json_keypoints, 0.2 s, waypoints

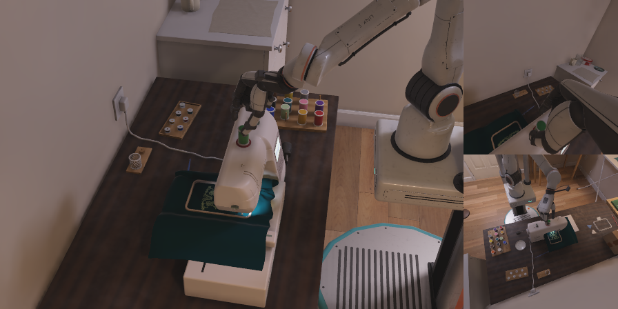R 565 166 1067, 33 20 -92, 53 -85 1, 28, tips 21 32 177, 21 101 178, 9 63 100, -14 57 92, -30 55 81. Base. Camera 372 1436 2060, 13 -75 -65, -99 -16 0
{"arm": {"points": [524.5, 142.5, 1177.1, 551.9, 186.7, 1066.4, 577.5, 145.8, 1066.9], "thumb": [21.1, 32.2, 176.6], "index": [21.1, 100.8, 178.1], "middle": [9.3, 62.8, 100.2], "ring": [-13.9, 57.1, 92.3], "little": [-30.1, 54.6, 81.3]}, "base": [0.0, 0.0, 0.000]}

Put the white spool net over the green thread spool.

{"arm": {"points": [559.1, 155.9, 1188.1, 589.4, 202.5, 1078.9, 614.7, 160.7, 1079.1], "thumb": [21.5, 32.3, 176.7], "index": [21.1, 101.2, 178.0], "middle": [8.7, 62.8, 103.3], "ring": [-13.9, 57.2, 93.4], "little": [-29.8, 54.9, 83.4]}, "base": [0.0, 0.2, 0.000]}
